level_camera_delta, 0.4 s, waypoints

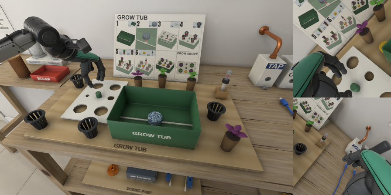R 358 98 191, 0 100 0, 10 0 100, 96, tips 15 -12 123, 21 106 124, 4 106 125, -13 107 122, -28 104 102. L -194 287 450, -1 100 0, -39 0 -92, 34, tips 15 -22 124, 24 -71 125, 6 -72 125, -10 -40 66, -21 -39 59. Base. Head 6 29. Camera 390, -1 63 77, 100 2 0

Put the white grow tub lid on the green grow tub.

R500500500 L493515505500495501499t500500500i501500500m500500500r500500500l500500500
